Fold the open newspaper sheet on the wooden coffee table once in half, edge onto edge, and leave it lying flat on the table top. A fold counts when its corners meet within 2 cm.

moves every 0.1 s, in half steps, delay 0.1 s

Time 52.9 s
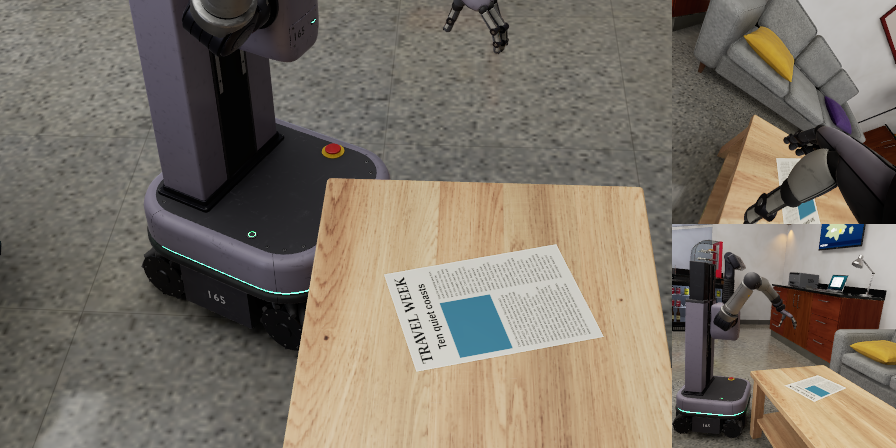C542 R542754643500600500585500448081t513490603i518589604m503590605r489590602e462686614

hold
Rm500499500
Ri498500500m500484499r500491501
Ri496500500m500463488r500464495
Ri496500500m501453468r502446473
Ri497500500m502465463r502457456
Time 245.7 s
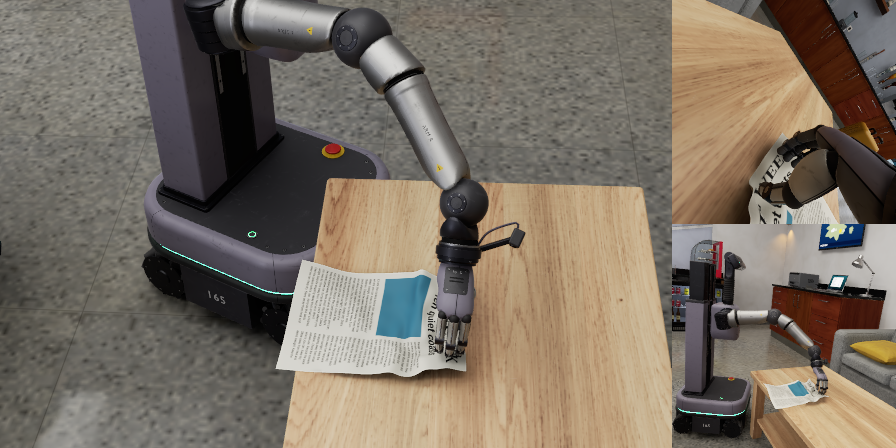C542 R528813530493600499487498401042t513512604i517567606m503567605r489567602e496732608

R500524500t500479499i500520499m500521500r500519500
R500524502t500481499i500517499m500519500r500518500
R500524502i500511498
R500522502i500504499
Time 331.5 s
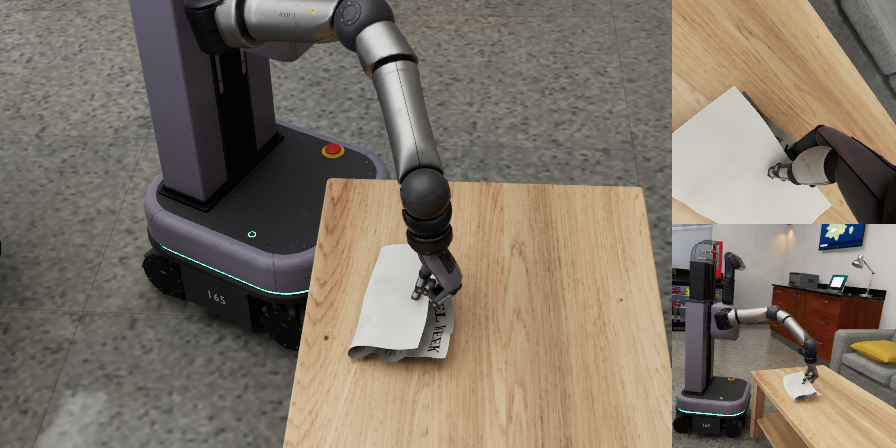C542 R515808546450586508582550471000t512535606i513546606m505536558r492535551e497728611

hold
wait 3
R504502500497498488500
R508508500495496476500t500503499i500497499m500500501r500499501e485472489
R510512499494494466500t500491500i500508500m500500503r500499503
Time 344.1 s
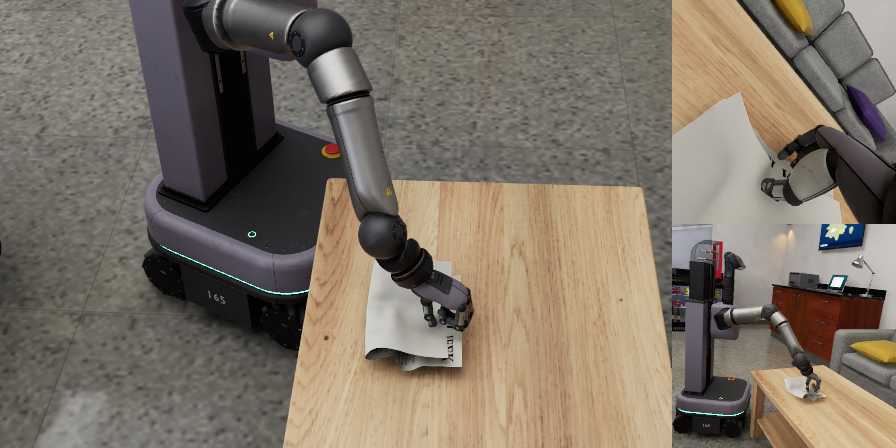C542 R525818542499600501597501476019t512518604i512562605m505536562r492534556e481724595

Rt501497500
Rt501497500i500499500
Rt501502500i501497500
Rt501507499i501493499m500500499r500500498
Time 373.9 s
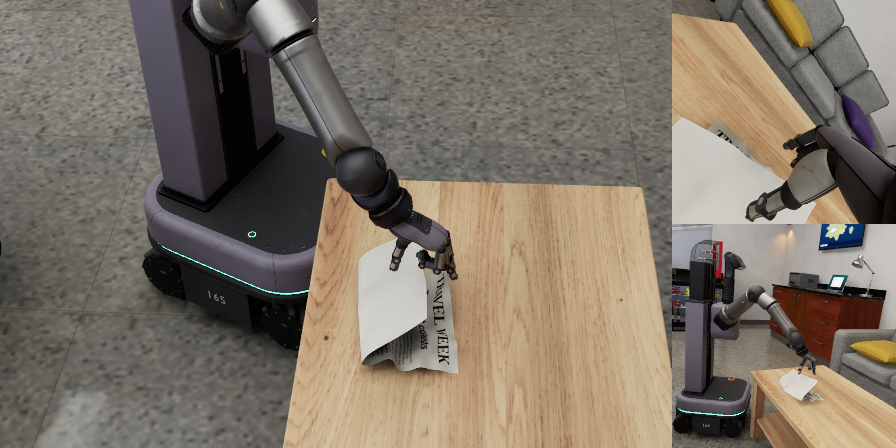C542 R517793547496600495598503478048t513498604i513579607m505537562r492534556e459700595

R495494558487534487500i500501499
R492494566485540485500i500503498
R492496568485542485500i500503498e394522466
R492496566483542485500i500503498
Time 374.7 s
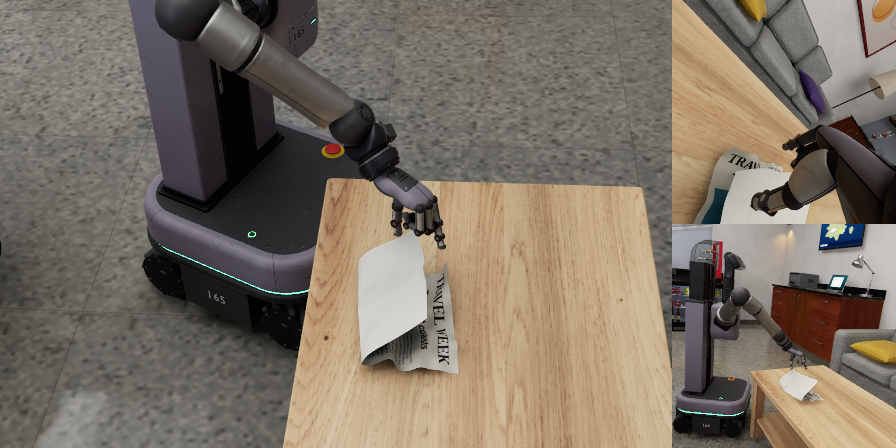C542 R515793566506597477577481439042t513503605i513579607m505537562r492534555e436706587

R495502550483544483500i500500499m500500501
R495504548481544483500t500502500m500501500e557520489
R495504546481542483500t500508500i500495501m500501498r500501498
R496506542481542483500t500501500i500499500m500500499r500501500
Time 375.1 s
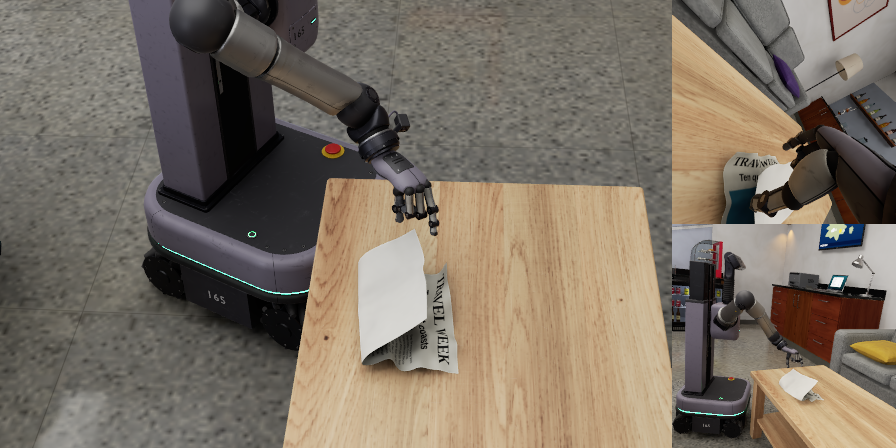C542 R515793574509594466558467425042t513503605i513578606m505537562r492533555e444709585

R498506540483542483500t500497500m500500501
R498508538483542483500m500500501r500500501
R498510538483542483500
R498512536483542485500
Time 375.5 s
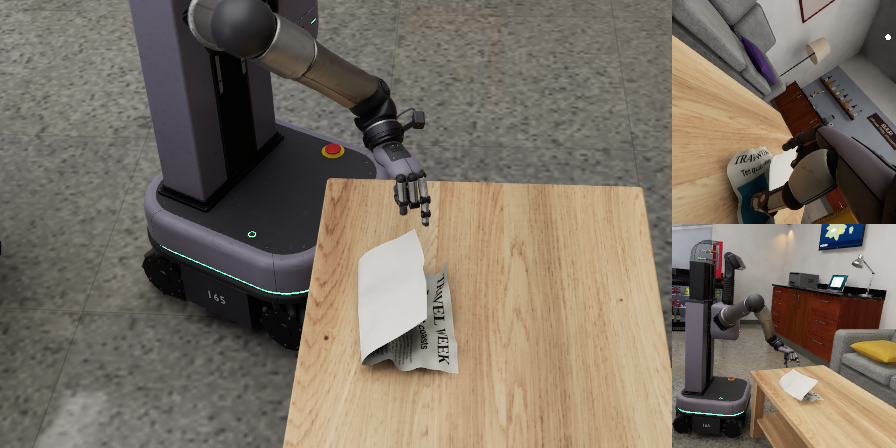C542 R514795580508588454532454417045t513501605i513578606m505537562r492534556e459712587

R500514532483542485500
R500514530483544485500e589538527
R498516528483544483500e586532535
R498516526483542483500e583526545
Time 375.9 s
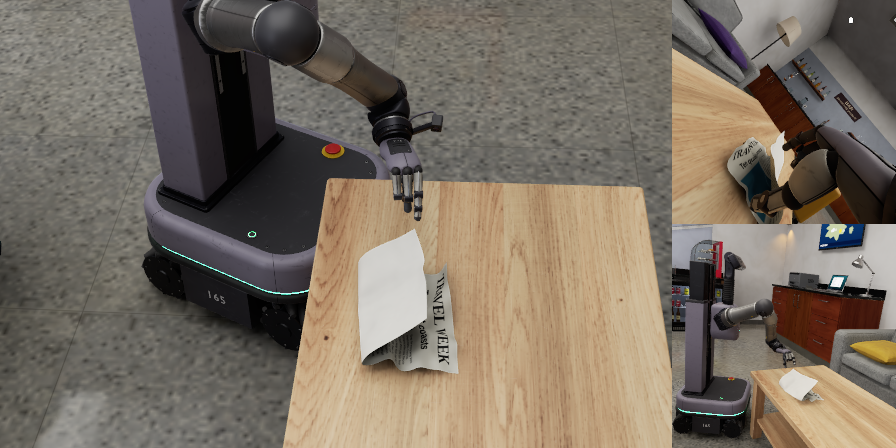C542 R514797584504584446510446417045t513500605i513578606m505537562r492534556e474718591

R501518524483542483500e577526547
R501518520483542485500e569528546
R501520518485540485500e563526548
R501530516489528489500e555524547
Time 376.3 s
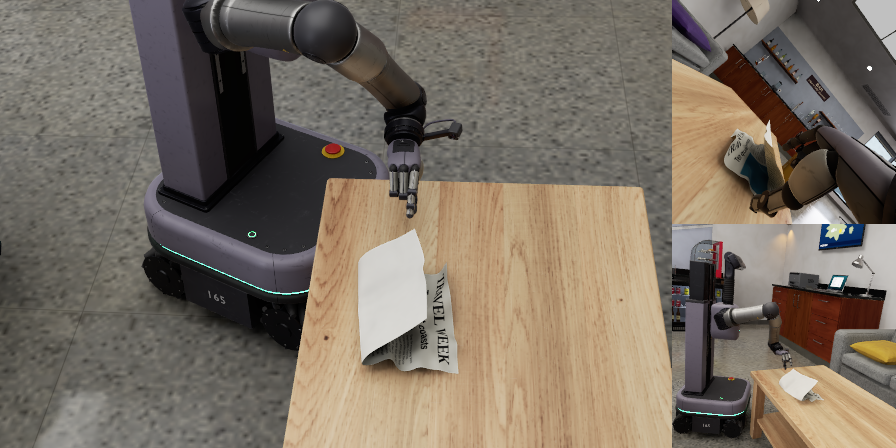C542 R513800587496578437483438424045t513500605i513578606m505537562r492534556e486723599

R499538514e546520543
R499532510e530516530
hold
hold
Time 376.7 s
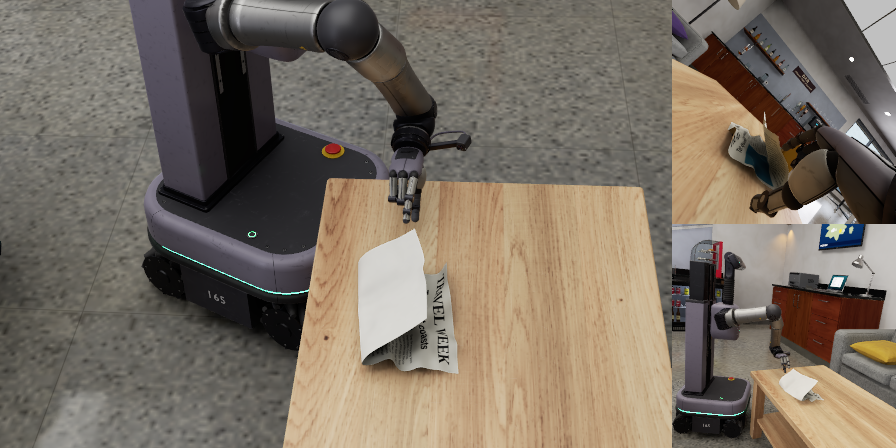C542 R513805589495577436479437426045t513500605i513578606m505537562r492534556e492725604

hold
hold
R498498502500492508500t500502500i500497500e505486512
R494496502501484516500t500510500i500489500e510474527
R490496501501474524500e517460545
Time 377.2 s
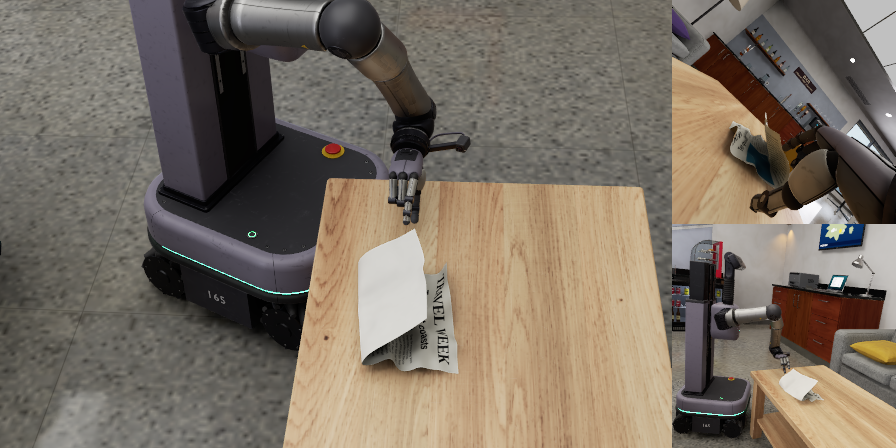C542 R513805589495577436484436425040t513503605i513574606m505537562r492534556e492724606

R488496499500470530500t500509500i500491500e515460545
R486496499500466534500t500501500
R486496499500464536500t500501500
R484496499500464536500t500501500
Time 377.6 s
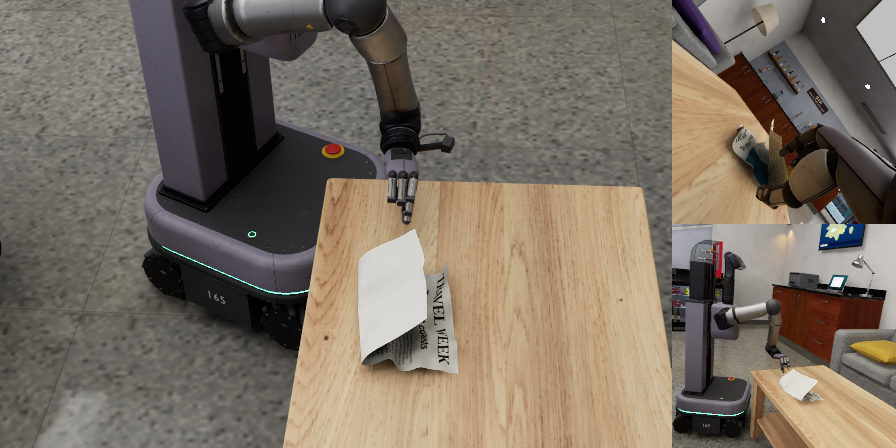C542 R511805588493575435513436424029t513510605i513565606m505537562r492534556e494718612

R486498497500464536500
R486500497500464534500i500498499
R486500497500464534500t500502500i500500499
R486500497502464534500i500501500
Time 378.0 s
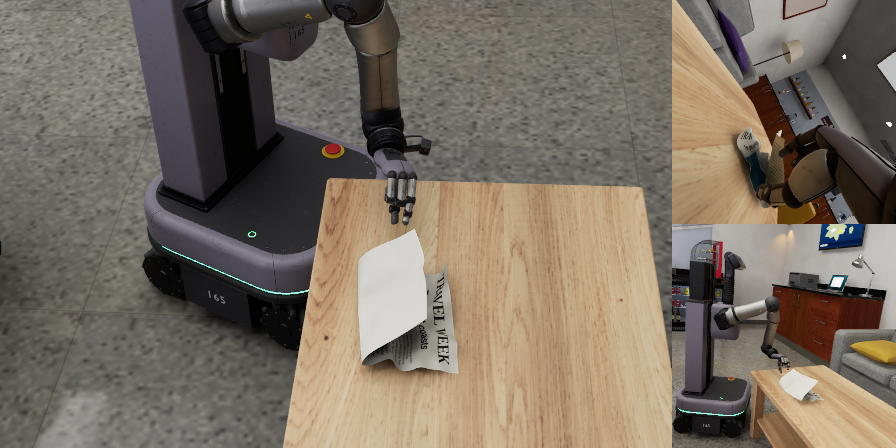C542 R509805588492574433537440429027t513511605i513564605m505537562r492534556e494715614

R486500497502464536500
R484502497500466536500
R484502495500464536500
R484504495500464534500
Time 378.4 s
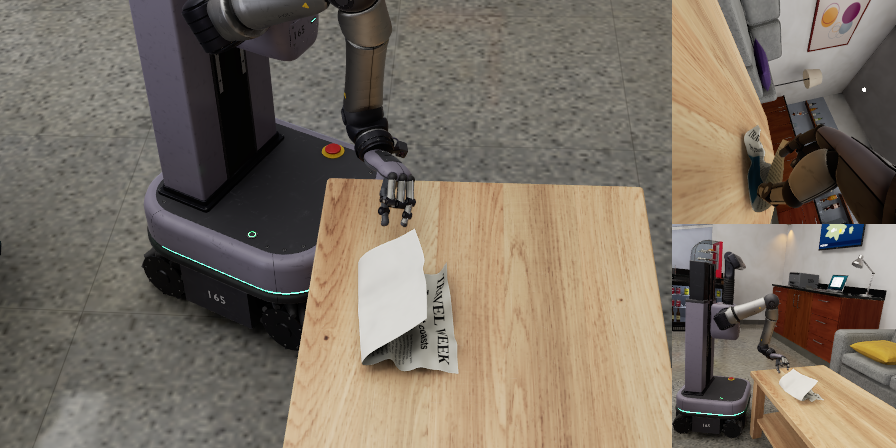C542 R506805587491573432562450439027t513512605i513566605m505537562r492534556e493711616

R484504495500464534500
R484504495500464534500
R484504493502464536500
R484506493502464536500
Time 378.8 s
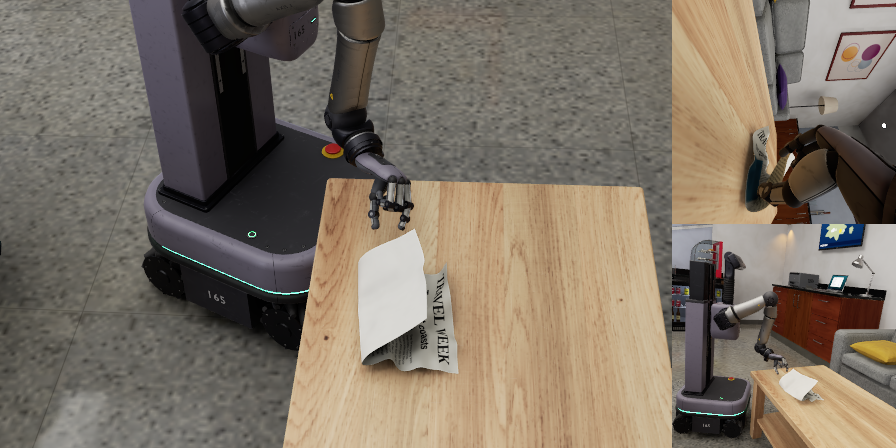C542 R504806586491571430581465454027t513512605i513566605m505537562r492534556e492708619

R485506491500464536500
R485508491500464534500
R485508491500466534500
R485510491500466534500
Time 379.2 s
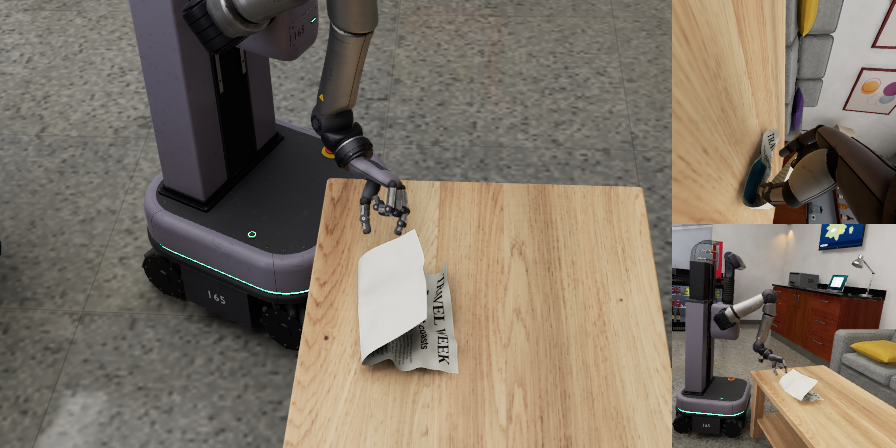C542 R501807584491569429594483472027t513512605i513566605m505537562r492534556e492706621

R485510489500466534500
R483512487500472528500
R479514485501482518500
R483510489501490510500
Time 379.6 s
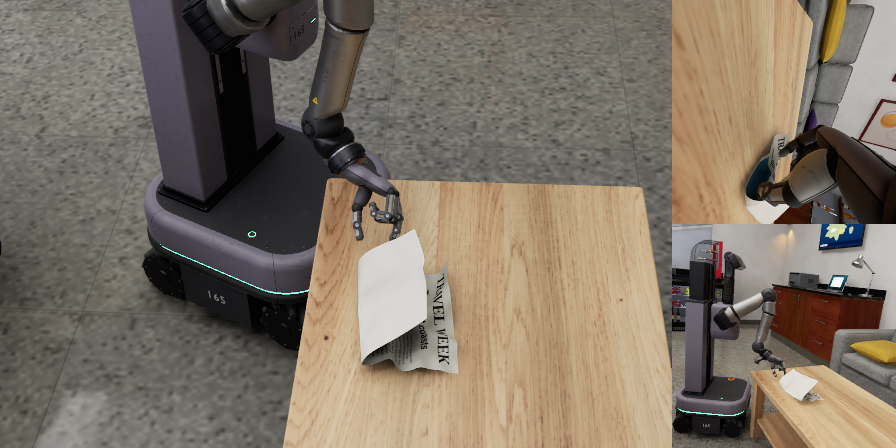C542 R498810582492568427599499488027t513512605i513566605m505537562r492534556e491705621

R490506493
hold
hold
hold
R492504494
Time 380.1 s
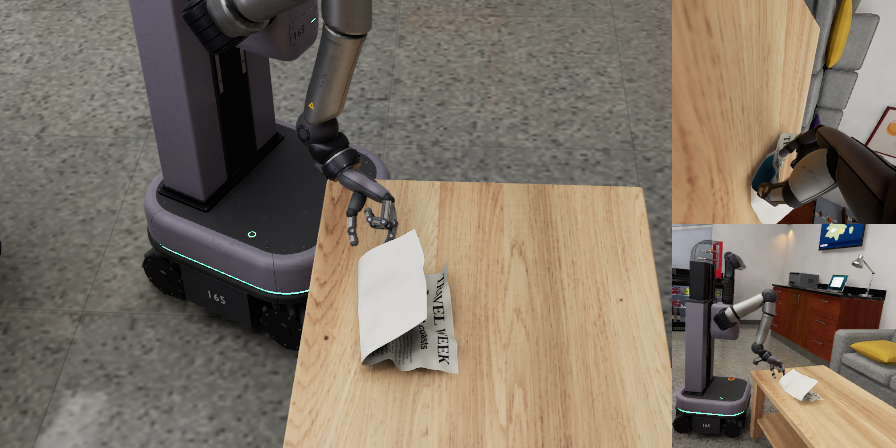C542 R497810581492568427599501490027t513512605i513566605m505537562r492534556e491706620

R485510485
R484518473
R488522465
R492522461498500498500
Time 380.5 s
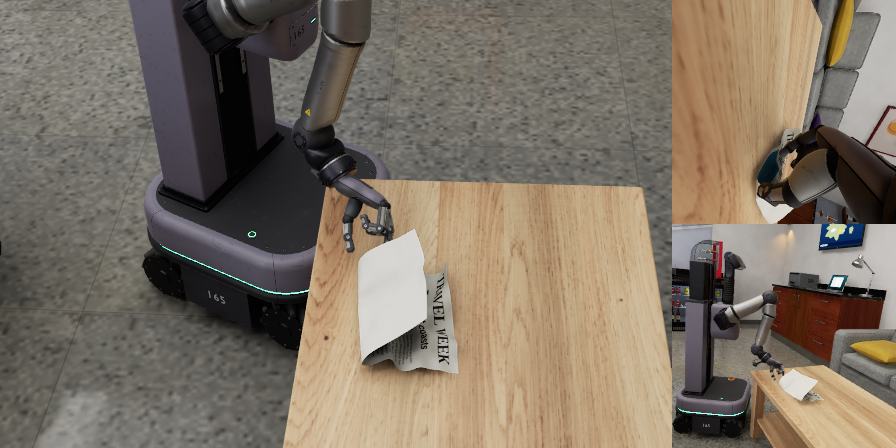C542 R495813578492568428599500489027t513512605i513566605m505537562r492534556e491709616

R496522462
R496520466
R496516472e493516476
R497514480e493512480
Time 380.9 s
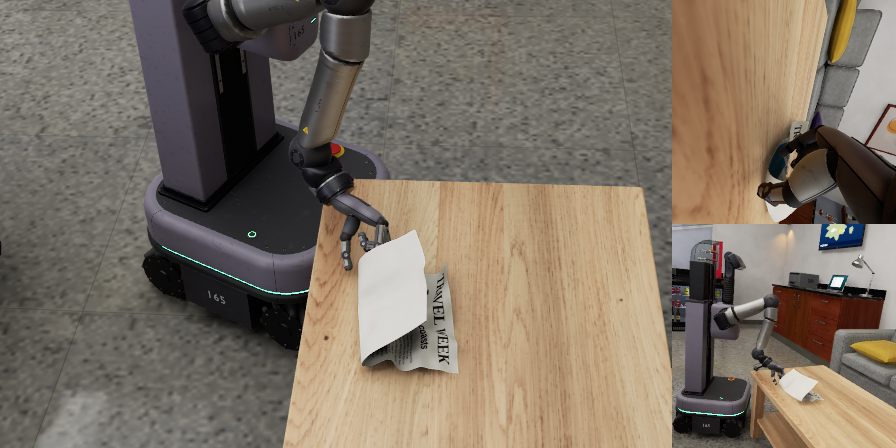C542 R495816572493568427599499490027t513512605i513566605m505537562r492534556e491713612

R499512488
R500510494
R500508498
hold
